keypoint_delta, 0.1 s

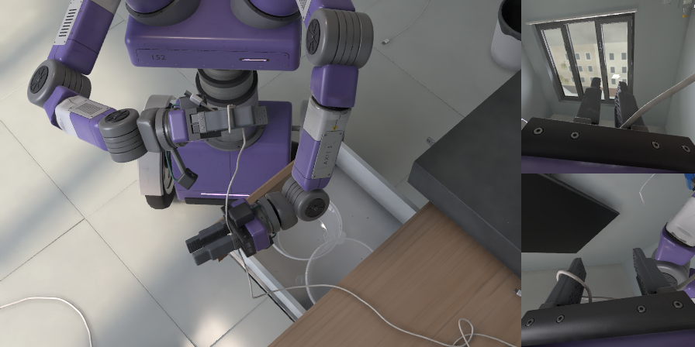R -35 897 612, 96 -28 -4, 26 80 54, 66. L -145 1149 496, -88 0 -47, 45 -27 -85, 22. Camera 1410, -2 87 49, 100 3 0

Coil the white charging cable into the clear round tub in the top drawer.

R500513500506523469494474530 L500500500
